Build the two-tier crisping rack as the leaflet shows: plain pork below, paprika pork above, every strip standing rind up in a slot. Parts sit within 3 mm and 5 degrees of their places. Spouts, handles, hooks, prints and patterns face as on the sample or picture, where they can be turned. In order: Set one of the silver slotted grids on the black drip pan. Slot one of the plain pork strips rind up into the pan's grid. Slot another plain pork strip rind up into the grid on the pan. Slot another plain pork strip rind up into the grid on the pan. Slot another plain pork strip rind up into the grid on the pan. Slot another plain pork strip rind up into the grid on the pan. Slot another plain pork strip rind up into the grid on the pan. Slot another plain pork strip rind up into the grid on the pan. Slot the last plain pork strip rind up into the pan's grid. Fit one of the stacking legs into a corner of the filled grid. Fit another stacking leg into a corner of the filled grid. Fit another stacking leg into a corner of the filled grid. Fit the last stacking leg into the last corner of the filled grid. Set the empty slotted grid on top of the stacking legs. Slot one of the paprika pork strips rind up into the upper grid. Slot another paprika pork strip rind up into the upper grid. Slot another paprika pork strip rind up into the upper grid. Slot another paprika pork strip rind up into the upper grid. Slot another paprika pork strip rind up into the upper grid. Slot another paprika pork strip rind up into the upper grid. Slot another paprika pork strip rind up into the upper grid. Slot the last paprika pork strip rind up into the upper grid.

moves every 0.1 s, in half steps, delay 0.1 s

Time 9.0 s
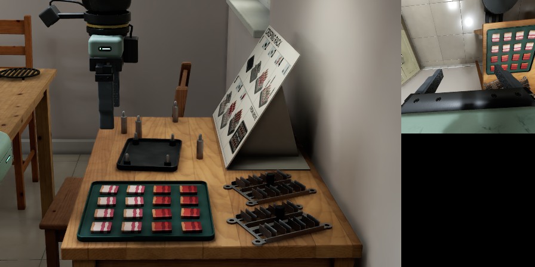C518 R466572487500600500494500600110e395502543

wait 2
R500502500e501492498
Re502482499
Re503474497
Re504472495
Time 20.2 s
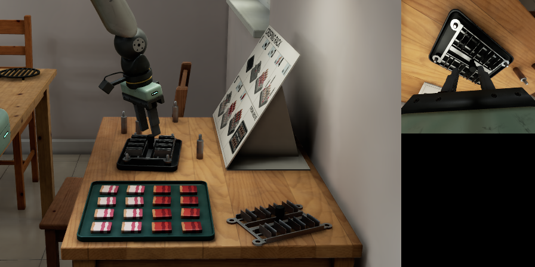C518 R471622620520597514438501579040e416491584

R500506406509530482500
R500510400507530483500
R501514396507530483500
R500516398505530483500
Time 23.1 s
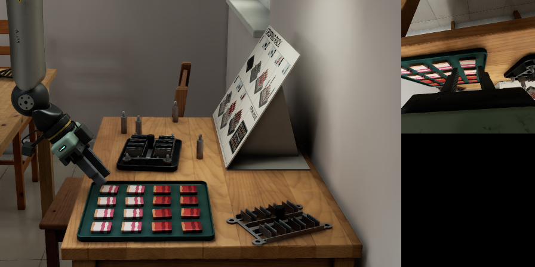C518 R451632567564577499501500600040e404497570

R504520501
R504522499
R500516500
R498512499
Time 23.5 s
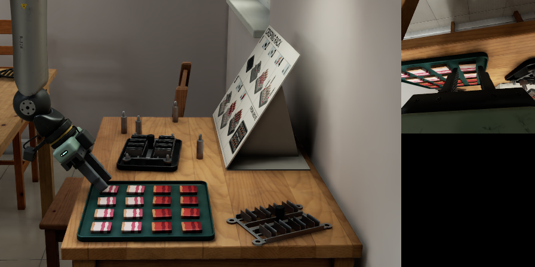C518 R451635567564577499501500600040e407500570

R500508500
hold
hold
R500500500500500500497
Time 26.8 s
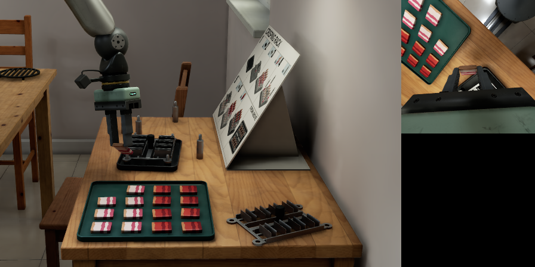C518 R457621594509597477425522562036e396493594

R509494542476476518500
R509496540477476516500
R510498538477478516500
R508498536476478518500
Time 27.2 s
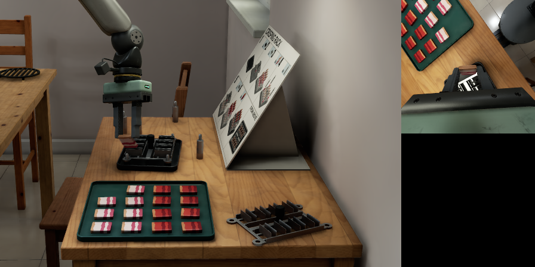C518 R459620603502592461412520543036e399499603

R507500533474478517500
R506502529475480516500
R507504525475480516500
R507506521474480517500
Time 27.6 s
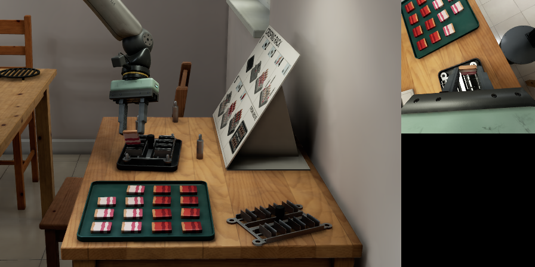C518 R460620610497583444404514525036e404507613

R503506518474480517500
R503508511475482516500
R502508507477484514500
R501506504484488512500
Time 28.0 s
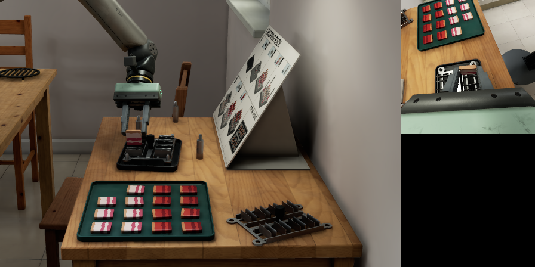C518 R461621613497570428400504509036e407517621

R499506502490492507500
R501504498495496503500
hold
hold
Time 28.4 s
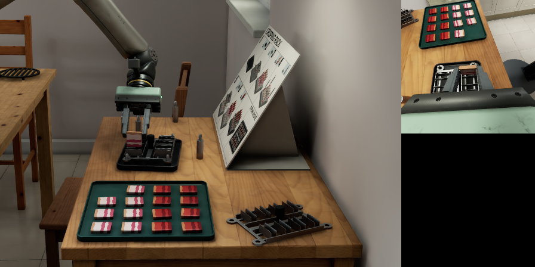C518 R462623614497565424400500503036e408521625

R500504500500498500500
R500510500498498499500
R498516499
R500518500
R500518500
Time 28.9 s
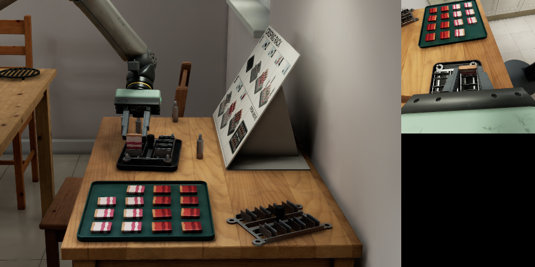C518 R461624614498564423400500503036e408523626

R500516500500500500510
R500510500500500500504
hold
hold
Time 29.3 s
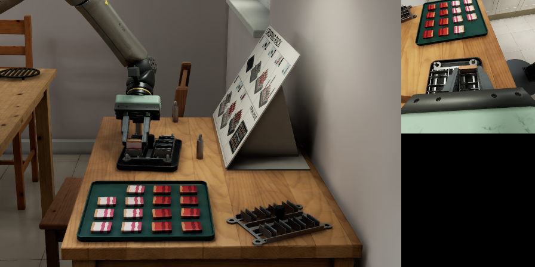C518 R461628614498564423400500503036e409525626

hold
hold
hold
hold
R500478500
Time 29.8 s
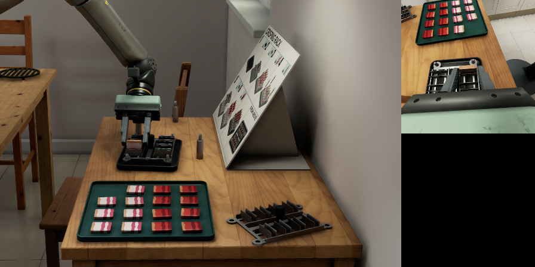C518 R461628614498564423400500503040e409525626

R500460500502500499500
R499464498511506491500
R498480493520512483500
R498488487525516480500
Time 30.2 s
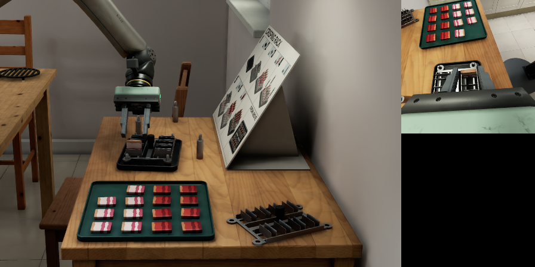C518 R461622613499567426400503504040e407519624

R497490480527518479500
R497492474527518479500
R495494467527516479500
R494496463526516481500
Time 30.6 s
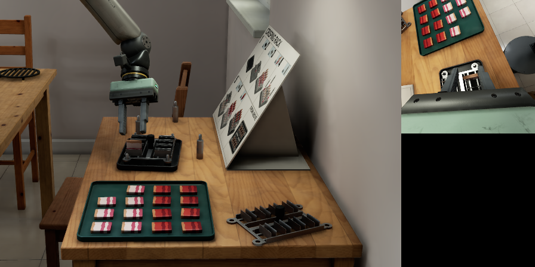C518 R461619609502580440403517519040e403508616

R493498458526518481500
R493502454525520480500
R492504450525520480500
R492504448525520480500
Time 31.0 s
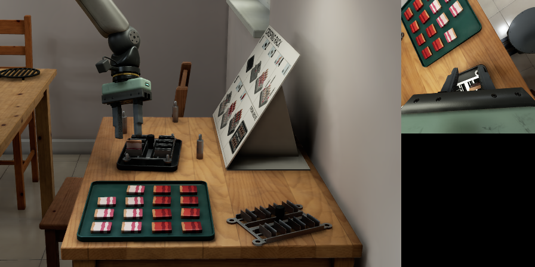C518 R459619600509589456411527536040e398499606

R491506445525522480500
R491508443525522480500
R492508441525522480500
R490510441523522479500
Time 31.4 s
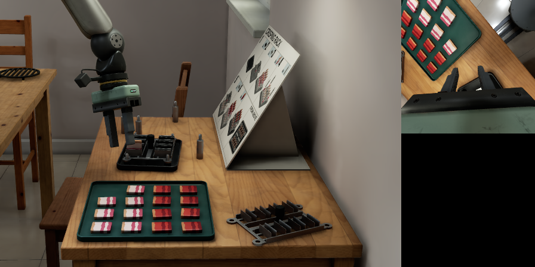C518 R457621588518594472423531556040e394493597

R490512441523522479500
R491512443523520479500
R492512441523520479500
R493514446523522479500
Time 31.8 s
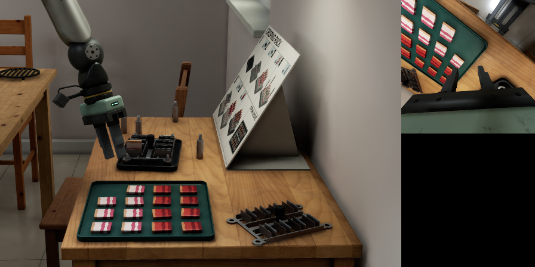C518 R455623575529594485439531573040e392490589

R492514448523522479500
R492514450523520478500
R493514452523520478500
R493516458523520479500
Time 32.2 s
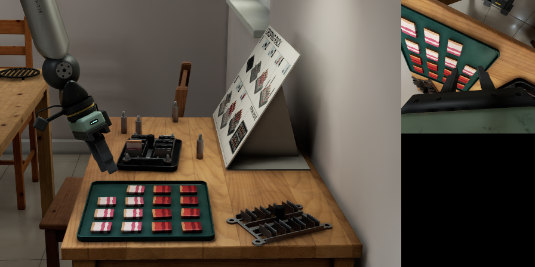C518 R453626563543590495457525587040e394490578

R496514463523520479500
R496514470525520478500
R495514474525518478500
R497512480523516479500
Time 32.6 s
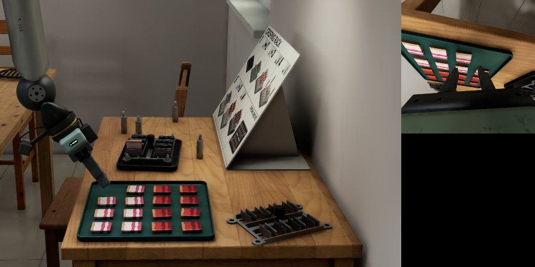C518 R452629554557582503475514596040e399494566

R499510489520516481500
R499508496515512486500
R501506498511508491500
hold
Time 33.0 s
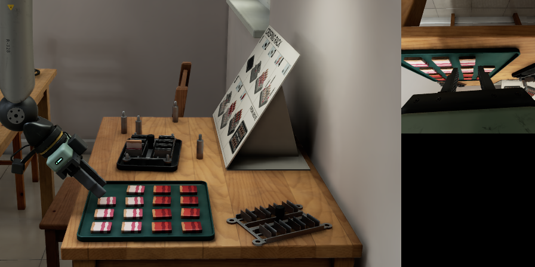C518 R452632552569572507488502599040e404500557

hold
hold
R500510500
R500520500
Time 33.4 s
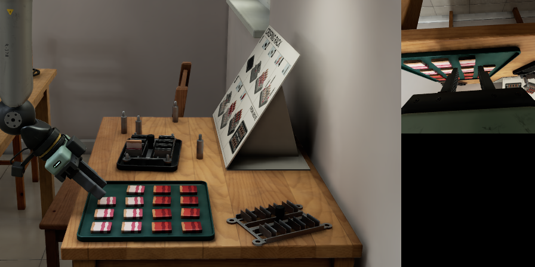C518 R452632552570571508489500599040e404501556

R500520500
R500516500
R500512500
R500508500
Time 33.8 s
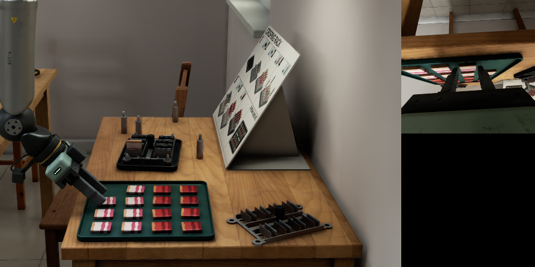C518 R452636551570571508489500599040e408504555

hold
hold
R500500500500500500497
R500500500500500500496
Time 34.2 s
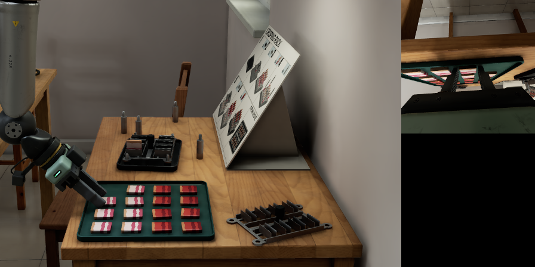C518 R452637551570571508489500599040e409505555

hold
R500500500500500500497
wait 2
R502500501500500500496
R502500501500500500509
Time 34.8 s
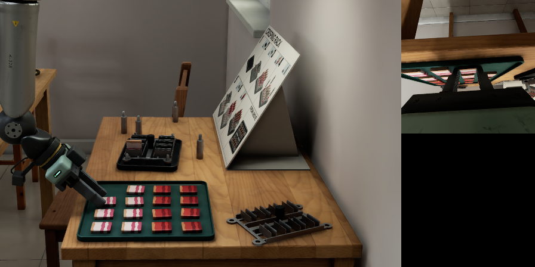C518 R452637551570571508489500599036e409505555

R500500500
hold
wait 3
R500492500498498501500
R499482502492494506500
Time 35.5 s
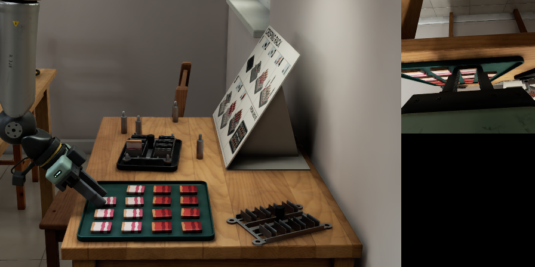C518 R452637551570571508489500599036e409505555

R501478504486488513500
R504480509482484518500
R508480517480482519500
R510480524477482521500
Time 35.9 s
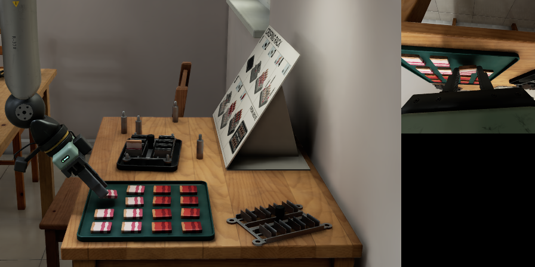C518 R452632553562579506479509597036e403499560

R513480529475482522500
R515482536477482521500
R517482540477480521500
R519482543477478521500
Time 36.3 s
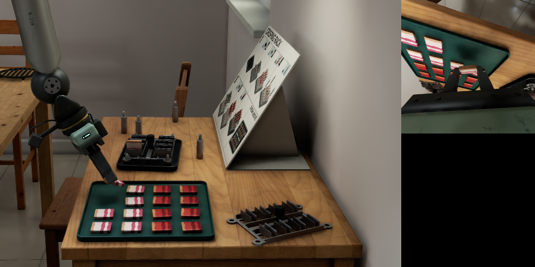C518 R455628560548588499463521590036e398492571

R520482547477480521500
R523484550478480519500
R524486555480478519500
R524488555480478519500
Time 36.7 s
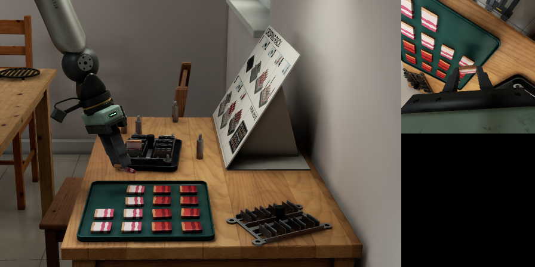C518 R460624571535593490444529578036e395491581

R524488555478478519500
R524488559478480519500
R525490557478480519500
R525492557478478519500
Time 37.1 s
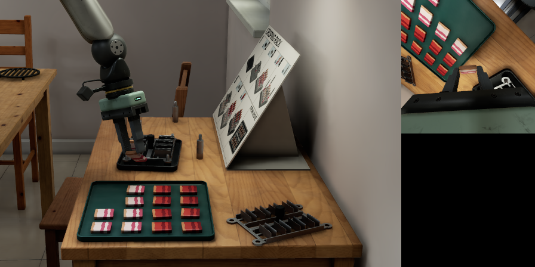C518 R466621584523595479428531563036e397493588

R523494557478478519500
R524494555478480519500
R524496553478480519500
R522498552478480519500e532540532
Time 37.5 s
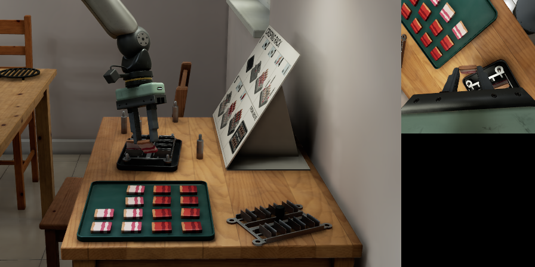C518 R471620596513593466415528544036e403499596

R522498546476480518500
R521500543475480520500
R517502540475482520500
R515504536475482520500
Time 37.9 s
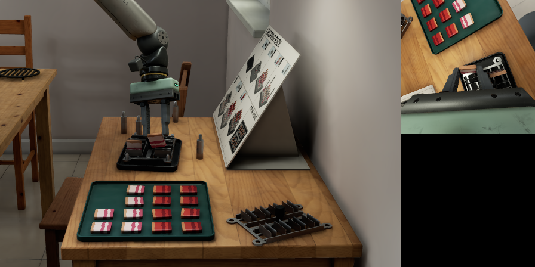C518 R476620606505587451406521526036e410509604

R513506529477482521500
R510508522477484521500
R508508515478484519500
R505508510481486515500
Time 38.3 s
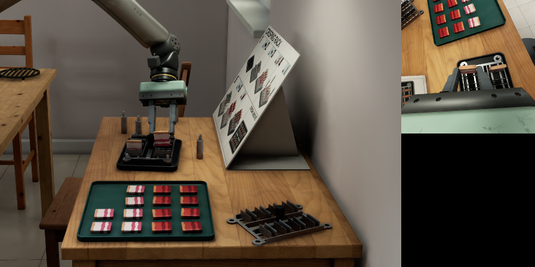C518 R479621612500577437401508511036e415521612

R503506505486490513500
R500504500491494508500
R500504500494496505500
hold
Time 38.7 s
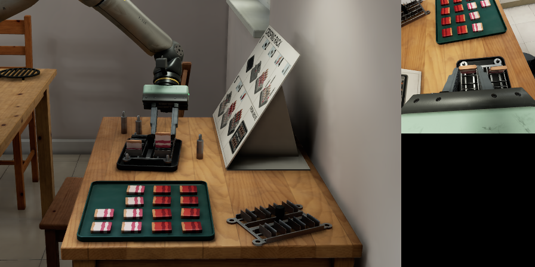C518 R479622613498571430400500503036e417527616

R500500500500500500500
hold
R500500500
R499506502
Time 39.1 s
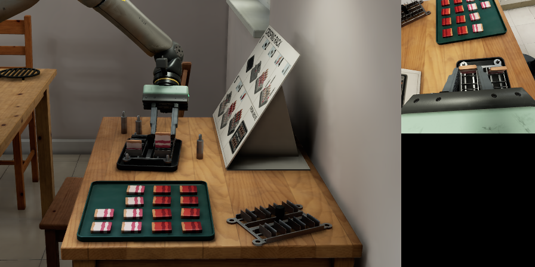C518 R479622613498571429400500503036e417528617

R499510502
R500514500
R500518500
R500518500
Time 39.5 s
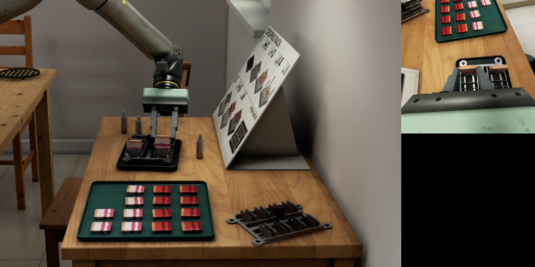C518 R479625613498571429400500503036e418529617

R500516500500500500510
R500510500500500500504
R500502500500500500497
hold
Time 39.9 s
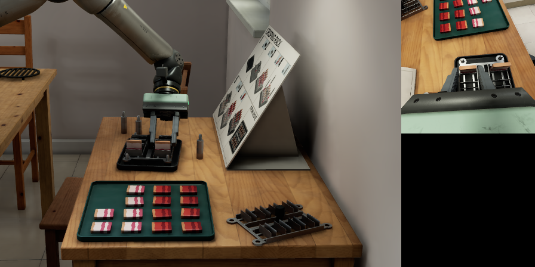C518 R479628613498571429400500503040e419531618

hold
R500500500500500500497
hold
hold
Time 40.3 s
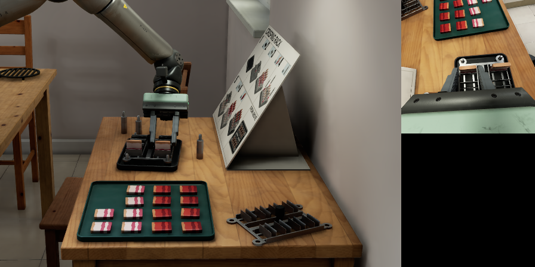C518 R479627613498571429400500503040e418531618

hold
R500480500
R500460500502502499500
R499464496511508491500
R498480491520514483500
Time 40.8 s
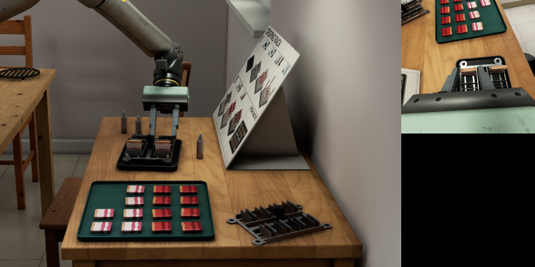C518 R479622613498572431400502504040e417528617

R494488484525516478500
R490490476525516478500
R489492468525518478500
R486494461525518478500
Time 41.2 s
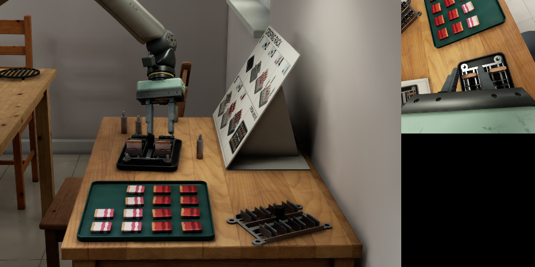C518 R477619609503583445403516518040e413516609

R484496454527518479500
R482498449527520479500
R481500443525520480500
R479502438525520480500
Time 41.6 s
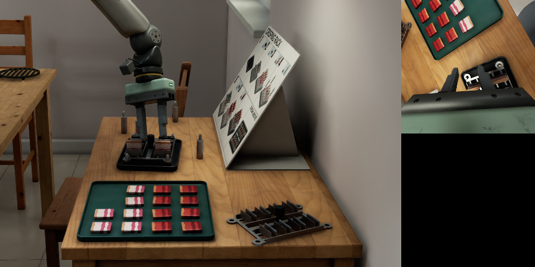C518 R474619598511591461411527536040e407504599

R477506435525522480500
R476508433523522479500
R476508431523522479500
R475508428523522479500
